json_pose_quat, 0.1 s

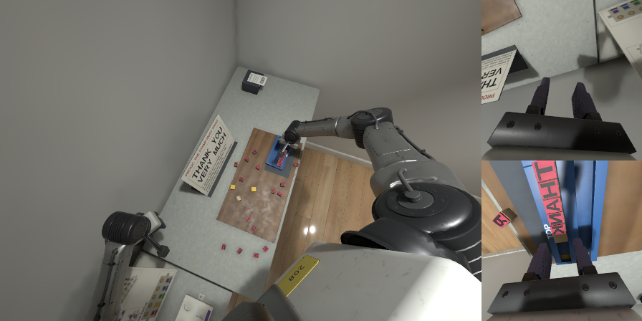R 372 -505 70, 0 -1 -100, 90 44 -1, 40. L 400 190 298, 0 0 -100, 0 100 0, 40. Base. Head -40 69. Camera 203 -36 966, 28 -23 -93, -64 -77 0
{"right": {"position": [0.372, -0.505, 0.070], "rotation": [0.001, -0.528, -0.849, 0.004], "gripper": 0.040}, "left": {"position": [0.400, 0.190, 0.298], "rotation": [0.000, 0.000, 1.000, 0.000], "gripper": 0.040}, "base": [0.000, 0.000, 0.000], "head": [-0.694, 1.199]}

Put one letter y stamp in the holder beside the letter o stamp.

{"right": {"position": [0.357, -0.463, 0.093], "rotation": [0.000, -0.472, -0.882, 0.002]}}
